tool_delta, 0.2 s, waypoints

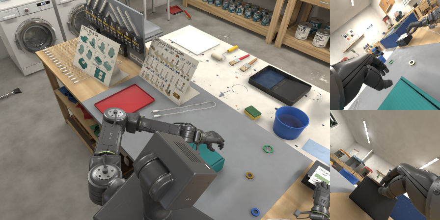R 662 1013 576, 39 47 79, 21 -88 42, 6, tips 13 29 105, 18 47 106, 3 48 106, -11 46 102, -24 47 92. L 230 929 717, 33 94 8, -91 34 -25, 20, tips 12 -23 105, 18 -55 105, 3 -55 105, -11 -57 102, -23 -58 92. Base. Camera 1089, 0 69 72, 100 0 0

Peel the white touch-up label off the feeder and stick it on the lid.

R500499501500500500496t500505500i500501499m500500499r500500500l500498500 L500500500t500500500i500500500m500500500r500499500l500500500 B500500500
